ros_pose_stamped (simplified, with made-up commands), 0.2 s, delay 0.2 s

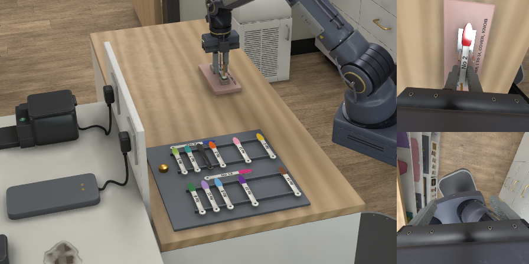R 251 -170 281, 0 0 -100, -31 -95 0, 110. L 567 205 52, 0 0 -100, -54 -84 0, 18. Base. Camera -666 1672 1000, 57 -63 -53, -75 -66 -2
right_pose: {position: {x: 0.2513, y: -0.1697, z: 0.2809}, orientation: {x: -0.988, y: 0.155, z: 0.002, w: 0.002}}
right_gripper: {position: 0.1100}
left_pose: {position: {x: 0.5666, y: 0.2051, z: 0.0518}, orientation: {x: 0.959, y: -0.282, z: -0.001, w: 0.001}}
left_gripper: {position: 0.0182}
base: {forward: 0.0000, left: 0.0000, turn_left: 0.000}

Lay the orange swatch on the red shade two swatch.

right_pose: {position: {x: 0.2516, y: -0.1699, z: 0.2808}, orientation: {x: -0.988, y: 0.155, z: 0.002, w: 0.001}}
left_pose: {position: {x: 0.5653, y: 0.2065, z: 0.0856}, orientation: {x: 0.959, y: -0.282, z: -0.001, w: 0.001}}
